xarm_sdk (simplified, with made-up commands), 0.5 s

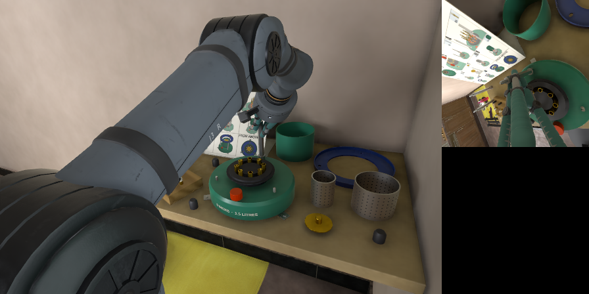R 829 -9 178, 53 41 -74, 24 -91 -33, 19. Base. Camera 118 -268 523, 77 44 -46, 45 -89 -11
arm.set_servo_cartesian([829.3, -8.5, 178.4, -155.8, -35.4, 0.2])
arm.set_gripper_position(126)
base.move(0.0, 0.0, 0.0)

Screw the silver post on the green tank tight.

arm.set_servo_cartesian([827.6, -3.2, 178.7, -159.1, -31.9, -29.1])
arm.set_gripper_position(74)
